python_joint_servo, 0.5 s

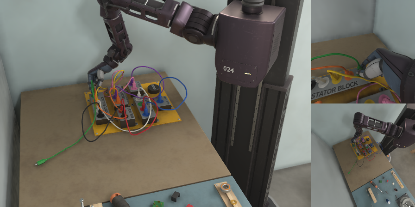R joints 148 66 101 111 -61 -65 -103, 166 -548 47, 61 23 -76, 20 -97 -14, 1, tips 15 29 105, 14 47 106, 6 38 53, -9 36 47, -18 35 43. Torso joints 642. Base. Camera 1184 294 829, -73 -41 -55, -48 88 -1
arm.servo_j([2.578, 1.153, 1.757, 1.944, -1.060, -1.136, -1.802])
arm.gripper.move(0.001)
arm.move_thumb(0.015, 0.029, 0.105)
arm.move_index(0.014, 0.047, 0.106)
arm.move_middle(0.006, 0.038, 0.053)
arm.move_ring(-0.009, 0.036, 0.047)
arm.move_little(-0.018, 0.035, 0.043)
torso.move(0.642)
base.move(0.000, 0.000, 0.000)

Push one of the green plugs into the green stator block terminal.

arm.servo_j([2.552, 1.191, 1.754, 1.822, -1.251, -1.165, -1.771])
arm.gripper.move(0.000)
arm.move_thumb(0.018, 0.063, 0.086)
arm.move_index(0.021, 0.014, 0.085)
arm.move_ring(-0.009, 0.036, 0.046)
